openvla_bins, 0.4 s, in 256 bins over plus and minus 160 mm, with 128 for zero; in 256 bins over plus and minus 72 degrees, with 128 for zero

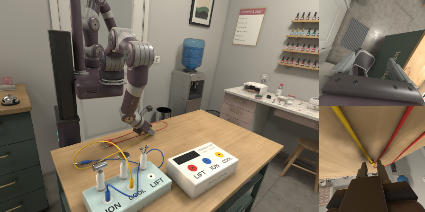R -52 140 943, 39 48 79, -76 -30 57, 31. L -271 -303 1359, 20 89 42, 83 8 -55, 94. Base. Camera 499, 9 -93 -36

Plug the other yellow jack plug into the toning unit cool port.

128 129 129 128 128 128 0 128 128 128 128 128 128 255 128 128 128
